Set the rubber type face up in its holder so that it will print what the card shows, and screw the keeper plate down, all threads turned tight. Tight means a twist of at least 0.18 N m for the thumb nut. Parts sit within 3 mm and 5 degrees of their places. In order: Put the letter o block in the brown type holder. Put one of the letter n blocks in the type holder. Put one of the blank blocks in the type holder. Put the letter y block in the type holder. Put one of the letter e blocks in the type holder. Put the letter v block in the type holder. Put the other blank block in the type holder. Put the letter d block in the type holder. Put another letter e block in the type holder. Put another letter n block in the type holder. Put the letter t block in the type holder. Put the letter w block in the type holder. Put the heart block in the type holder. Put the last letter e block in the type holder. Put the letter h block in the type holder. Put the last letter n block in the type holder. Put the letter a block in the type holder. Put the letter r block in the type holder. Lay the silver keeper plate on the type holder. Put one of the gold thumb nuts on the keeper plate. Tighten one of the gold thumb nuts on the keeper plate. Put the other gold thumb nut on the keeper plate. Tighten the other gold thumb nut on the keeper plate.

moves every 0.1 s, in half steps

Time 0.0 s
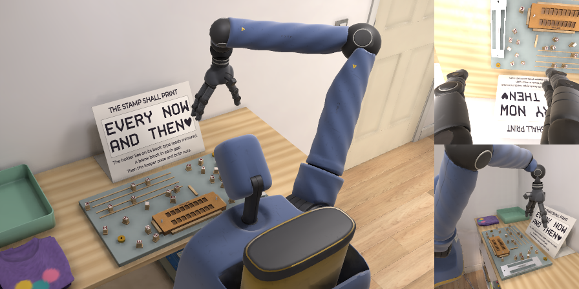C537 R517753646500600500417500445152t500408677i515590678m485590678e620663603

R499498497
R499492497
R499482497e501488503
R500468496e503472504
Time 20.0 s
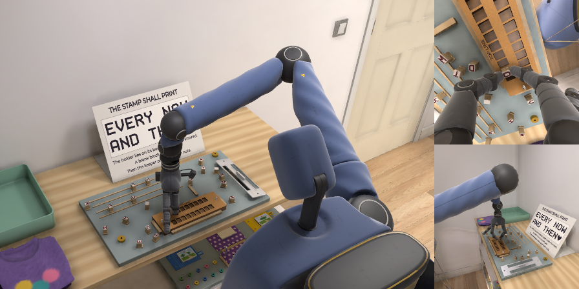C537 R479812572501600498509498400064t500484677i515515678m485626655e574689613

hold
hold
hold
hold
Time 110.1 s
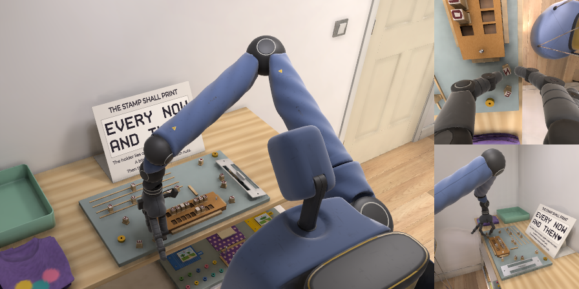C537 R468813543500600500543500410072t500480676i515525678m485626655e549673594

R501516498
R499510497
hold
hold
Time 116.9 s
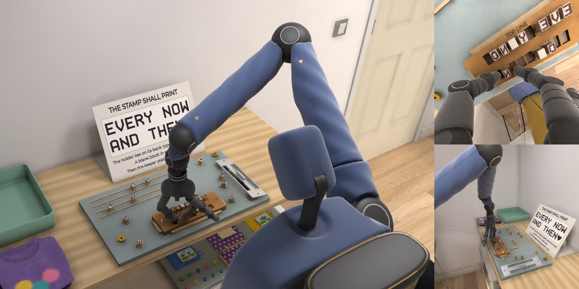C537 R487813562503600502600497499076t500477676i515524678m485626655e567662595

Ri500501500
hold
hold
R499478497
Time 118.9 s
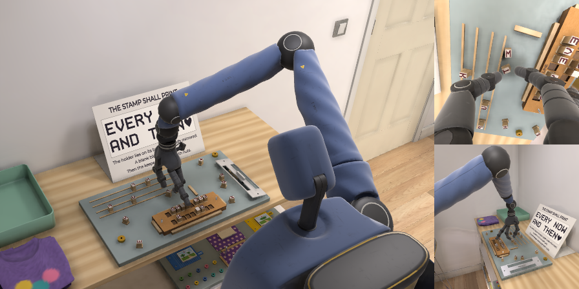C537 R475811598500600500570500429073t500480677i515525678m485626655e573673604

hold
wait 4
R496504498500498500500
R494512499
R495518497
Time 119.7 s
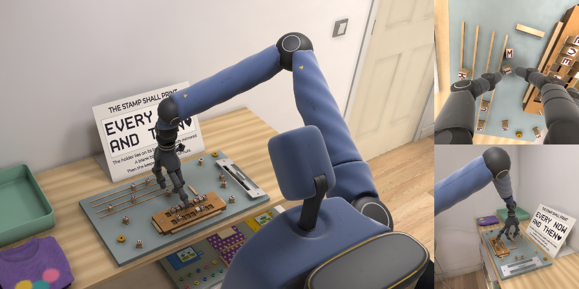C537 R474812599500600500571500430073t500480677i515525678m485626655e572674604

R497520496
R502516496
R504510497
hold
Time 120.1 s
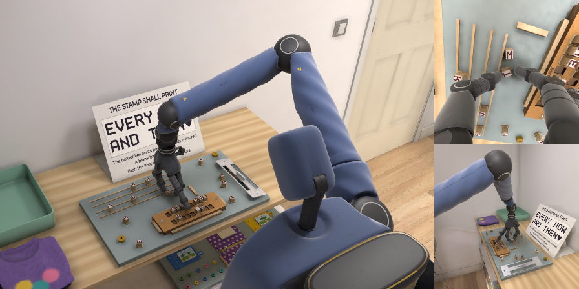C537 R474816598500600500571500430073t500480677i515525678m485626655e571676605

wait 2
Rt500504500i500492500
hold
Ri500491500
hold
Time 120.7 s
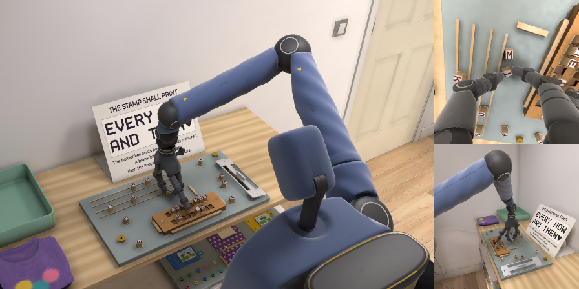C537 R474816598500600500571500430067t500483677i515518678m485626655e571676606

Rt500502500i500495500
Rt500503500i500494499
Rt500504500i500492498
Rt500505499i500491497
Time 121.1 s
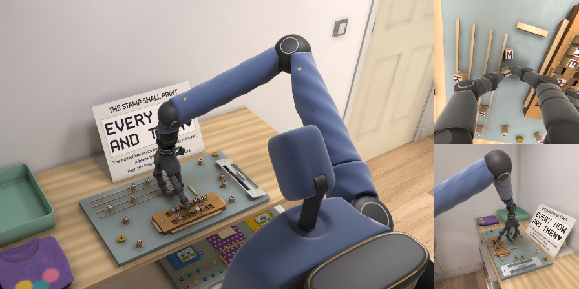C537 R474816598500600500571500430065t500483677i515516679m485626655e571676606

Rt500506498i500491496
Rt500506497i500492496
hold
R499498497
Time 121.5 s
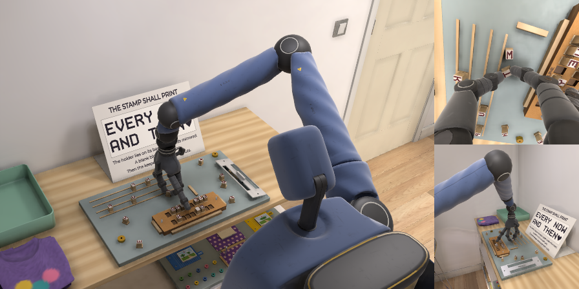C537 R474816598500600500571500430064t500484677i515516678m485626655e571676606

R499492497
R499462497
R500434496e515462485
R507436488502506501500
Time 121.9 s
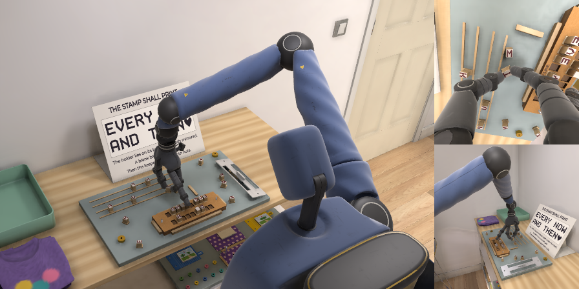C537 R474809598500600500571500429064t500484677i515516678m485626655e573672604

R518456476500516500500
R534480459499530497500
R546492445499542497500
R552496435498548499500e536506513
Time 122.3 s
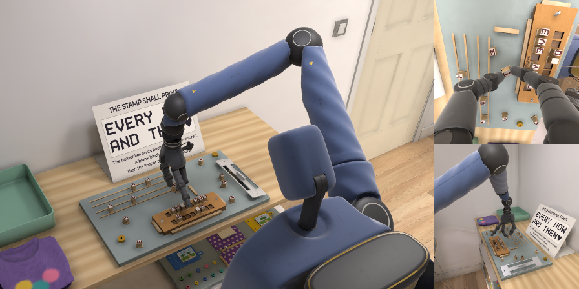C537 R481804591500600500555500417064t500484677i515516678m485626655e579669604

R556496432498550499500
R556496432499550497500
R553500433499548497500
R542502445498540499500e522508510
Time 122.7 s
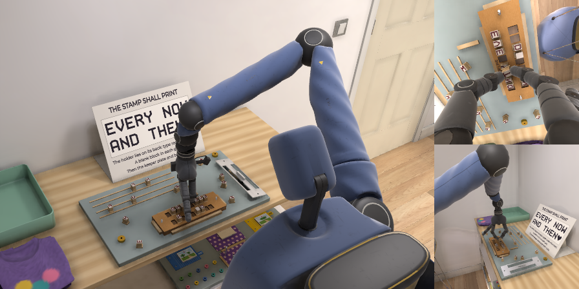C537 R493803577500600500521500402064t500484677i515516678m485626655e587670607

R531504460498530499500
R517508477499516497500
R506514489
hold
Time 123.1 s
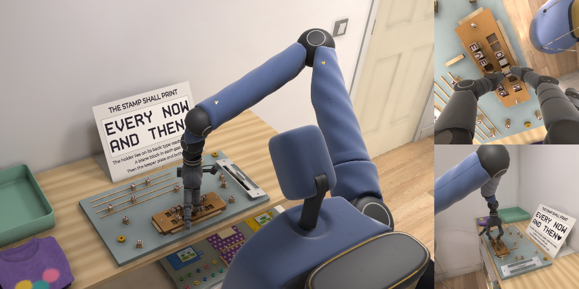C537 R497806572501600499507499400064t500484677i515516678m485626655e588671608

R498502499
hold
hold
hold
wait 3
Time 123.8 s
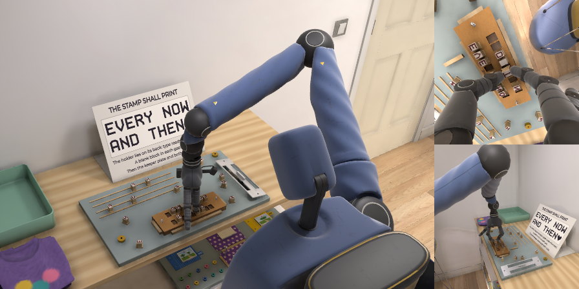C537 R497806572501600499507499400064t500484677i515516678m485626655e588672608

R499504497
R499512497
R499516497
R499514497
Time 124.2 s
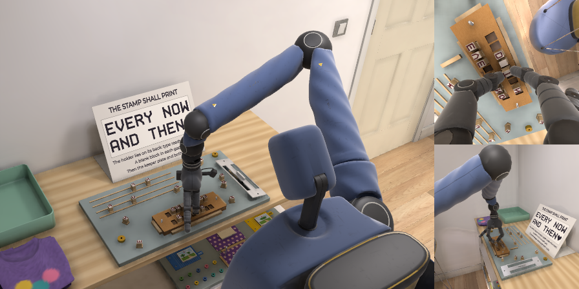C537 R497809572501600499507499400064t500484677i515516678m485626655e587673609

R499510497
R499506497499500502500
R499504497
hold
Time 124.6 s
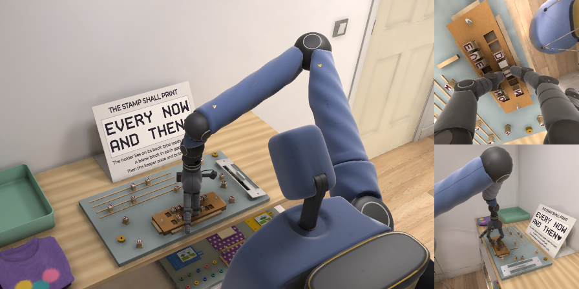C537 R497811572500600498507498400064t500484677i515516678m485626655e587675610

R500502496
R500504496
R499504497
hold
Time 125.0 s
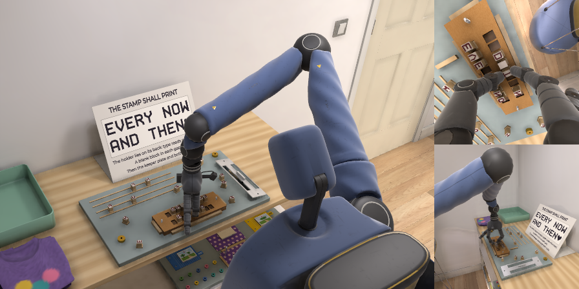C537 R497812572500600498507498400064t500484677i515516678m485626655e587676610

R499500497
hold
hold
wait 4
Rt500496500i500507499
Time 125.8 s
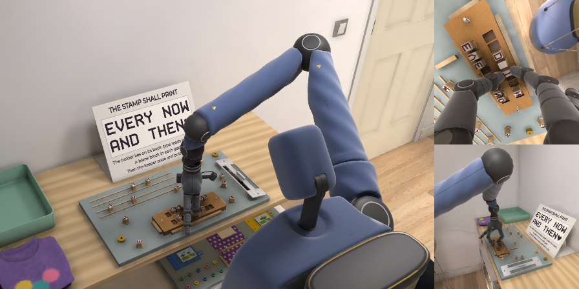C537 R497812572500600498507498400064t500484677i515516678m485626655e586676610

Rt500494500
Rt500493500i500507499
Rt500498500i500507500
Rt500501500i500503501
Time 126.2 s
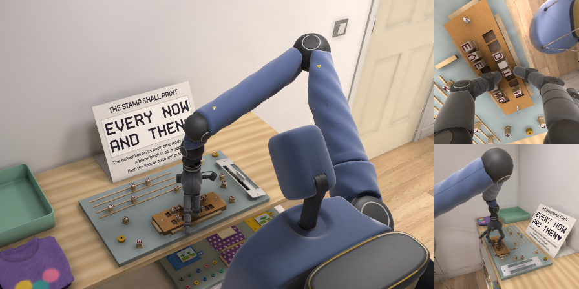C537 R497812572500600498507498400074t500478677i515524677m485626655e586676610

Rt500503500i500501501
Rt500503500
hold
hold
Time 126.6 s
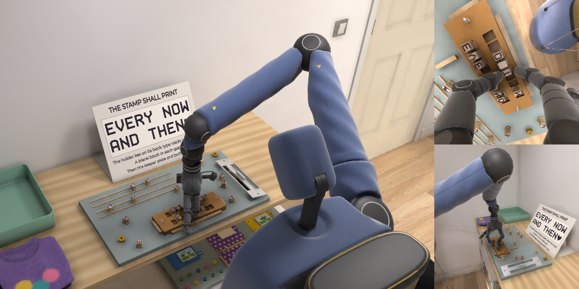C537 R497812572500600498507498400071t500481676i515525678m485626655e586676610

hold
R501478498
R500460500501498498500e513476489
R495464509500482500500e509476487
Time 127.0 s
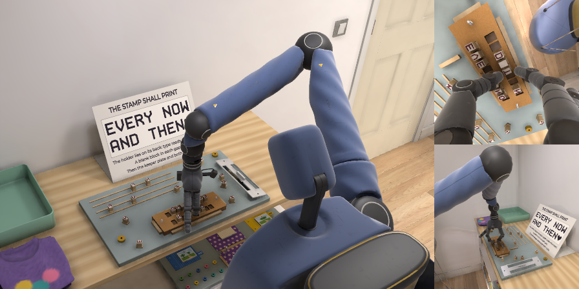C537 R497808572501600498508498400071t500482676i515525678m485626655e588673609

R489480519500462500500
R483492534500440500500
R480496544500426500500e492490493
R478498547500418500500e491486491
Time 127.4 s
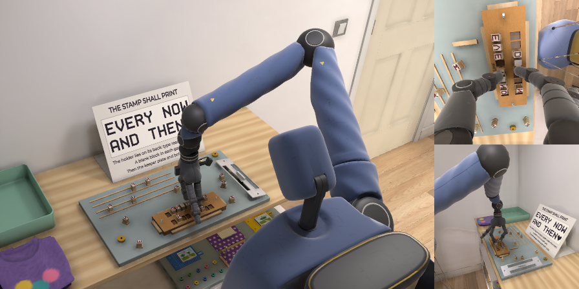C537 R494806579501600498546498411071t500482676i515525678m485626655e587670607

R478496547501416503500e490488490
R478498547501416503500e490488490
R481498547502418501500e487488491
R481498547502416501500e483488489
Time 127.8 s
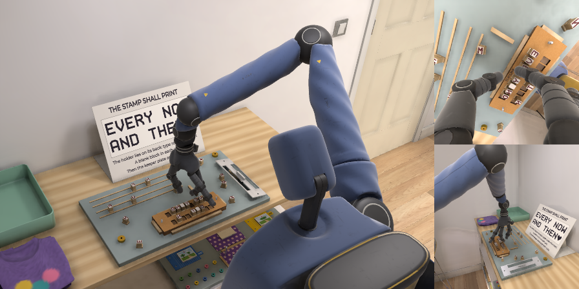C537 R490806590501600499589498455071t500482676i515525678m485626655e585667604

R478496547501416503500e484486487
R480496548501418503500e484486487
R481498547501420503500e484494491
R482508536501432503500e491522511
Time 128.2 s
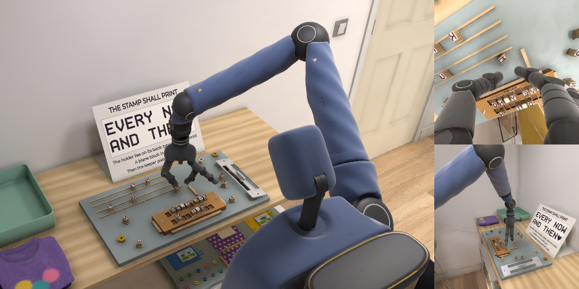C537 R486806599501600499600499507071t500482676i515525678m485626655e581663601

R487516527502450501500e501548530
R494520515502472501500e504552534
R498516504e504540525
R500508496e501524514
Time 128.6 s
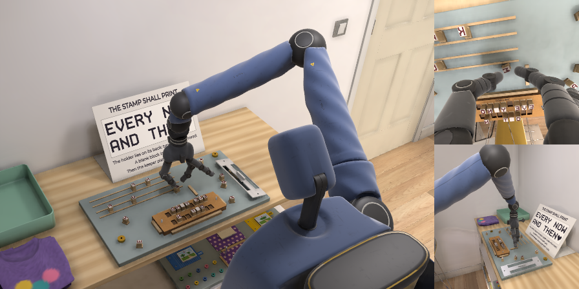C537 R484810605500600500592500538071t500482676i515525678m485626655e582672606

hold
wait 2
Rt500498500
hold
R499498497
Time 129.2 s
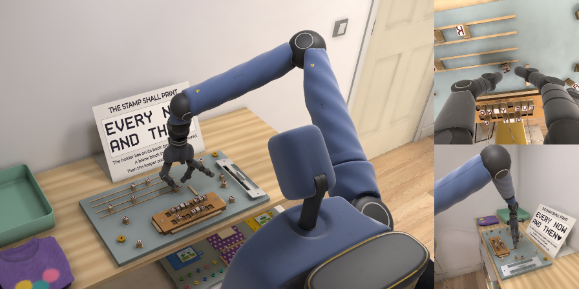C537 R484811604500600500593500538073t500480677i515525678m485626655e582673607

hold
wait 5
R497504496500498500500
R495512497
R495518497
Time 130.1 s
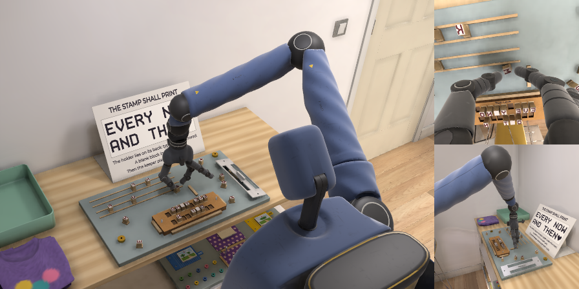C537 R484812604500600500592500539073t500480676i515525678m485626655e581674607

R497518496
R501514498
R503508499
R503504499
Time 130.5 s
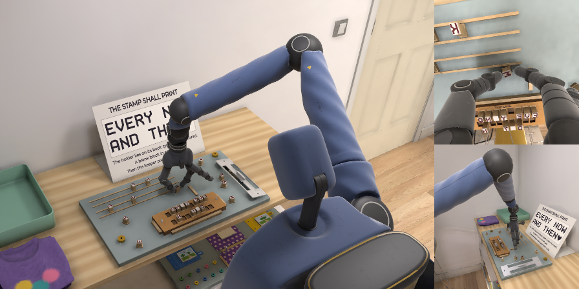C537 R484816604500600500592500539073t500480676i515525678m485626655e580676608

R501500498
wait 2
Rt500504500i500492500
hold
Ri500491500
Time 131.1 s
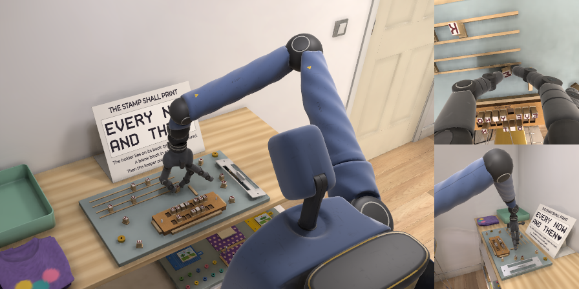C537 R484816605500600500592500539068t500483677i515519678m485626655e580676608

Ri500495500
Rt500501500i500495500
Rt500503500i500493499
Rt500504500i500492498
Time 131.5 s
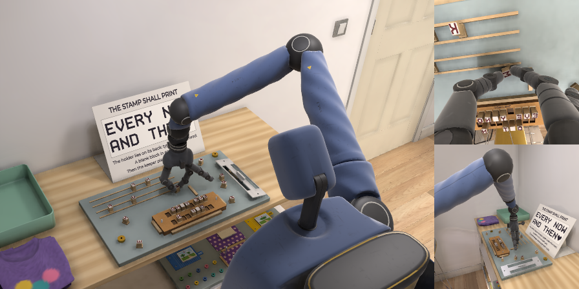C537 R484816605500600500592500539066t500483677i515516679m485626655e580676608

Rt500505499i500491497
Rt500506498i500491496
Rt500506497i500492496
hold
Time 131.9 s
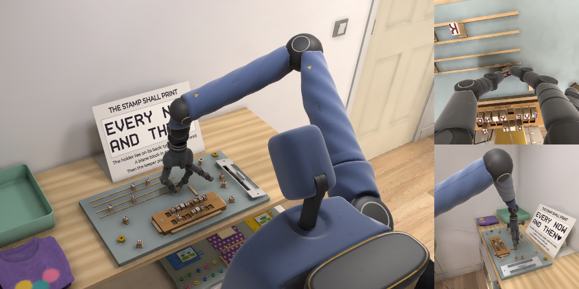C537 R484816605500600500592500539065t500484677i515515679m485626655e580676608

hold
R499462497
R500430496500502500500
R497432485500518500500
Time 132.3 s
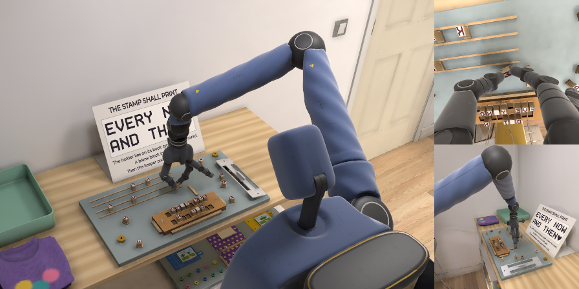C537 R484809605500600500592500538064t500484677i515516678m485626655e583672607

R492456473501538498500e499488493
R488480459499560497500e491504500
R487492449498576499500e487518507
R489498446500584500500
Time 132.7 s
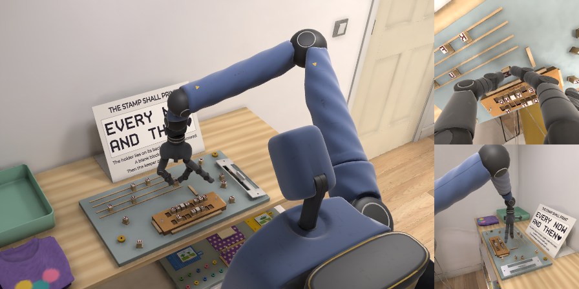C537 R482803597500600500600500498064t500484677i515516678m485626655e582672606

R487498445501584498500
R488498443499584497500
R485498444498584499500e480524507
R487498445500584500500
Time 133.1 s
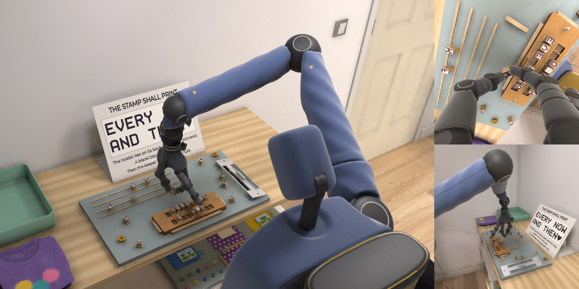C537 R479803586500600499580499440064t500484677i515516678m485626655e578677608

R488496443501582498500
R490498444499582497500
R488500448499580497500e475526504
R488500455498568499500e478518502
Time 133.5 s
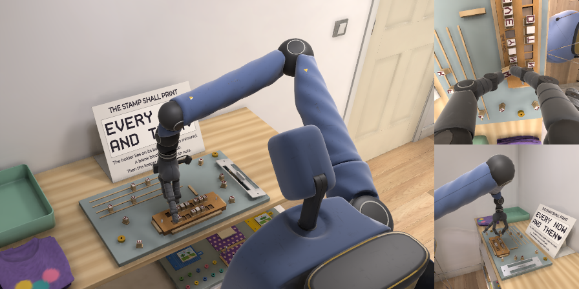C537 R477803574501600499531499405064t500484677i515516678m485626655e573681609

R492502464500552500500
R495508479500530500500
R498514492
R499510497
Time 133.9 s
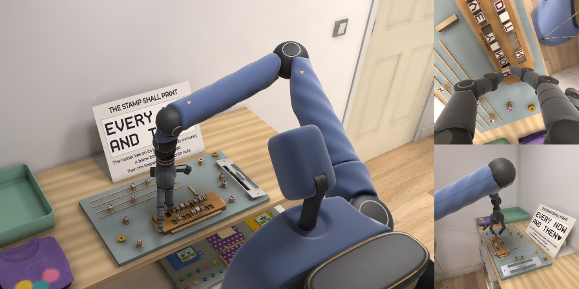C537 R475805570501600499506499400064t500484677i515516678m485626655e571684609

hold
hold
hold
hold
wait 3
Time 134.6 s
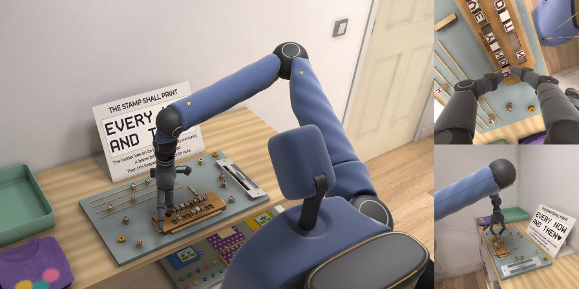C537 R476806570500600498507498400064t500484677i515516678m485626655e571684610

R499504497500498500500
R498512499501496498500
R498516499
R499514497
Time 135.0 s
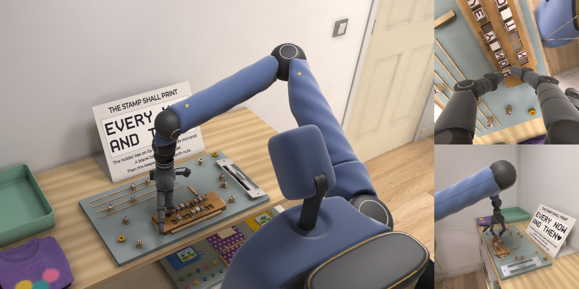C537 R475809570501600499509499400064t500484677i515516678m485626655e569686610

R501510498
R501508498
R499504497
R499502497
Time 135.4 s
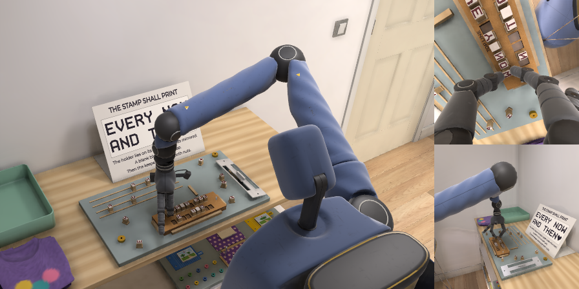C537 R476811570501600499509499400064t500484677i515516678m485626655e569687610

R499502497
R499504497
R499506497
R499506497
